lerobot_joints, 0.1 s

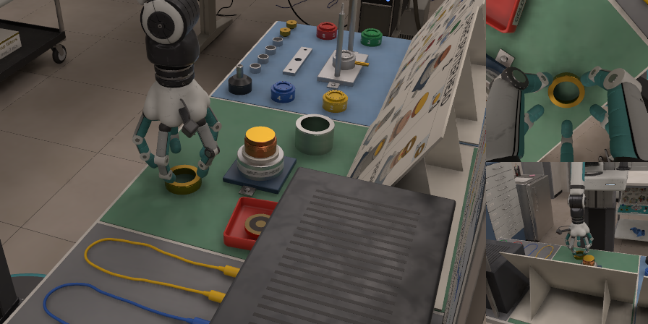R joints -3 42 117 0 21 -158, 507 25 50, 0 0 -100, -95 32 0, 72, tips 0 -44 147, 42 -14 147, 26 35 147, -26 36 147, -42 -14 147. Torso joints 817. Base. Camera 902 -790 664, -27 78 -57, 95 33 -1
{"j1.pos": -3.2, "j2.pos": 42.4, "j3.pos": 116.9, "j4.pos": -0.2, "j5.pos": 20.6, "j6.pos": -158.0, "grip.pos": 45, "thumb_x.pos": 0.0, "thumb_y.pos": -44.2, "thumb_z.pos": 146.8, "index_x.pos": 41.5, "index_y.pos": -13.7, "index_z.pos": 146.5, "middle_x.pos": 25.8, "middle_y.pos": 35.2, "middle_z.pos": 146.7, "ring_x.pos": -25.9, "ring_y.pos": 35.6, "ring_z.pos": 147.0, "little_x.pos": -42.1, "little_y.pos": -13.5, "little_z.pos": 146.8, "t1.pos": 816.9, "forward.pos": 0.0, "left.pos": 0.0, "turn_left.pos": 0.0}

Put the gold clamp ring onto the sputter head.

{"j1.pos": -3.3, "j2.pos": 45.4, "j3.pos": 115.7, "j4.pos": -0.3, "j5.pos": 18.8, "j6.pos": -157.8, "grip.pos": 45, "thumb_x.pos": 0.0, "thumb_y.pos": -43.2, "thumb_z.pos": 146.8, "index_x.pos": 41.6, "index_y.pos": -13.8, "index_z.pos": 146.5, "middle_x.pos": 25.4, "middle_y.pos": 35.0, "middle_z.pos": 146.7, "ring_x.pos": -26.1, "ring_y.pos": 35.7, "ring_z.pos": 146.9, "little_x.pos": -41.1, "little_y.pos": -13.5, "little_z.pos": 146.8, "t1.pos": 816.8, "forward.pos": 0.0, "left.pos": 0.0, "turn_left.pos": 0.0}
